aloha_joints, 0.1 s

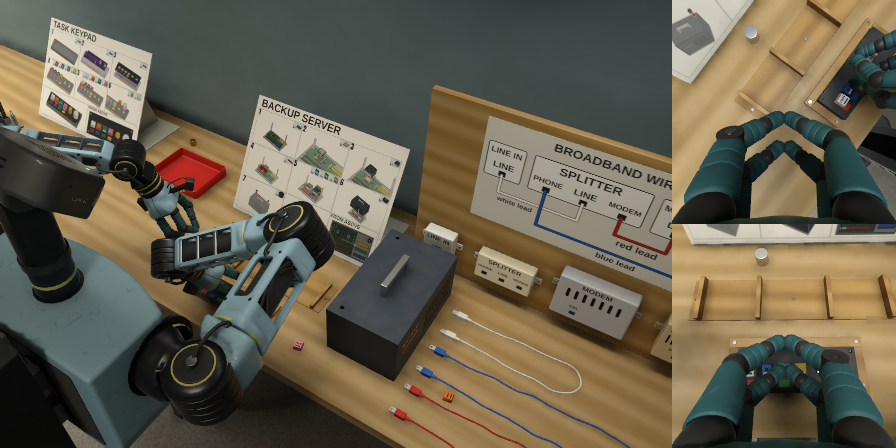R joints 99 -1 -116 110 -125 78 32, 411 58 859, 59 0 -81, -1 -100 0, 0, tips 19 -5 132, 19 7 132, -19 8 131, -19 -5 131. L joints 111 68 -122 121 -88 52 -94, 453 202 901, 23 -32 -92, -81 -58 0, 0, tips 19 7 130, 19 -7 130, -19 -6 130, -19 7 130. Torso joints 661. Base. Camera -215 -634 1872, 61 39 -69, 54 -84 0
[1.942, 1.184, -2.131, 2.115, -1.542, 0.914, -1.637, 0.00, 0.019, 0.007, 0.130, 0.019, -0.007, 0.130, -0.019, -0.006, 0.130, -0.019, 0.007, 0.130, 1.727, -0.018, -2.029, 1.927, -2.183, 1.369, 0.559, 0.00, 0.019, -0.005, 0.132, 0.019, 0.007, 0.132, -0.019, 0.008, 0.131, -0.019, -0.005, 0.131, 0.661, 0.000, 0.000, 0.000]

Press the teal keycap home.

[1.942, 1.179, -2.131, 2.110, -1.539, 0.914, -1.638, 0.00, 0.019, 0.005, 0.130, 0.019, -0.002, 0.128, -0.019, -0.002, 0.129, -0.019, 0.004, 0.129, 1.711, -0.022, -2.049, 1.914, -2.200, 1.357, 0.563, 0.00, 0.019, -0.002, 0.130, 0.019, 0.000, 0.129, -0.019, 0.003, 0.129, -0.019, 0.001, 0.129, 0.661, 0.000, 0.000, 0.000]
